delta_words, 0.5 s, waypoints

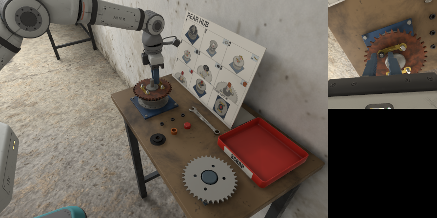R -55 507 785, -1 100 0, 27 0 -96, 23. Base. Camera 605, -3 65 76, 100 4 0

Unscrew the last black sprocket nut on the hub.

R right 1 down 1 away 5 cw 69 close 5 B500500500
